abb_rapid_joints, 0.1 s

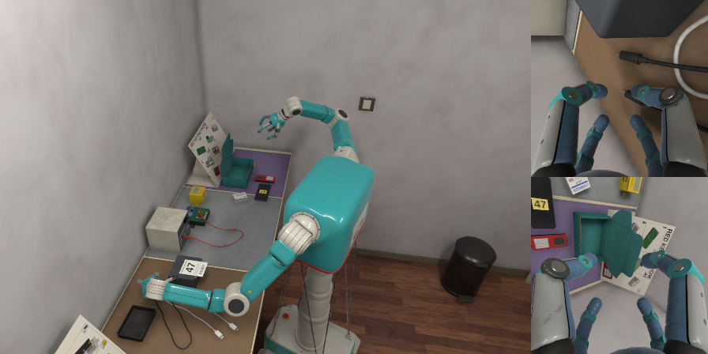R joints 64 81 -29 121 80 -84 72, 483 -315 390, 66 12 -74, 73 -33 60, 69, tips 0 -42 123, 41 0 123, 0 41 123, -41 0 123. L joints 22 34 23 69 59 -74 -9, 554 513 40, 63 -35 -69, -77 -39 -51, 41, tips 0 27 123, 28 0 123, 0 -27 123, -27 0 123. Torso joints 518. Base. Camera -325 1164 1319, 38 -71 -59, -87 -49 2
T_ROB_R: MoveAbsJ [64.5,80.8,-28.6,120.8,79.9,-84.0,72.1], vmax, fine, tool0;
T_ROB_R: g_MoveTo 69.1;
T_ROB_R: Set_thumb [0.0,-41.5,123.2];
T_ROB_R: Set_index [41.2,0.0,122.9];
T_ROB_R: Set_middle [0.0,41.0,122.9];
T_ROB_R: Set_ring [-40.9,0.0,123.0];
T_ROB_L: MoveAbsJ [21.8,34.3,23.1,68.6,59.2,-74.5,-9.2], vmax, fine, tool0;
T_ROB_L: g_MoveTo 41.3;
T_ROB_L: Set_thumb [0.0,27.4,123.2];
T_ROB_L: Set_index [27.5,0.0,123.3];
T_ROB_L: Set_middle [0.0,-27.3,123.2];
T_ROB_L: Set_ring [-27.2,0.0,123.0];
Set_torso [518.2];
Set_base [0.0,0.0,0.0];

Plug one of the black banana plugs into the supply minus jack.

T_ROB_R: g_MoveTo 69.7;
T_ROB_R: Set_thumb [0.0,-42.0,123.1];
T_ROB_R: Set_index [41.7,0.0,122.6];
T_ROB_R: Set_middle [0.0,41.5,122.7];
T_ROB_R: Set_ring [-41.3,0.0,123.1];
T_ROB_L: MoveAbsJ [22.1,34.1,22.9,67.8,59.1,-74.0,-9.6], vmax, fine, tool0;
T_ROB_L: g_MoveTo 42.2;
T_ROB_L: Set_thumb [0.0,27.7,123.3];
T_ROB_L: Set_index [28.2,0.0,123.4];
T_ROB_L: Set_middle [0.0,-27.8,123.4];
T_ROB_L: Set_ring [-27.6,0.0,123.2];
